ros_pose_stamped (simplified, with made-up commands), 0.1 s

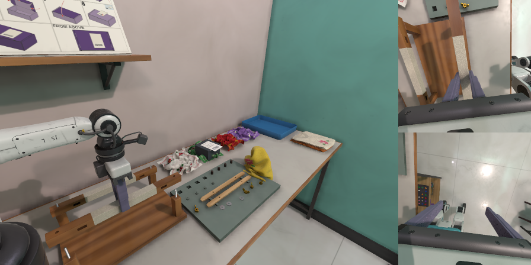R 416 -145 415, 0 0 -100, 0 -100 0, 128. L 235 536 196, 0 0 -100, -2 -100 0, 25. Base. Head 49 24. Camera 131 69 617, 60 69 -41, 75 -66 0
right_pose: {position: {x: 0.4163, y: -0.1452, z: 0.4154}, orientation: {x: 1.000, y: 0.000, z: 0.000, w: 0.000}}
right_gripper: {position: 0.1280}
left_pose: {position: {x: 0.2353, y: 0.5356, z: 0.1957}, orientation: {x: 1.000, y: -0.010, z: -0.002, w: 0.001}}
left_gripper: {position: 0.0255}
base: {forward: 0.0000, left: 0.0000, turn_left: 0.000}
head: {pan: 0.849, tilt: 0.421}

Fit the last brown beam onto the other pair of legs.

right_pose: {position: {x: 0.4160, y: -0.1453, z: 0.4156}, orientation: {x: 1.000, y: 0.000, z: 0.000, w: 0.000}}
left_pose: {position: {x: 0.2353, y: 0.5356, z: 0.1887}, orientation: {x: 1.000, y: -0.010, z: -0.001, w: 0.000}}
left_gripper: {position: 0.0015}
base: {forward: -0.0002, left: 0.0000, turn_left: 0.000}
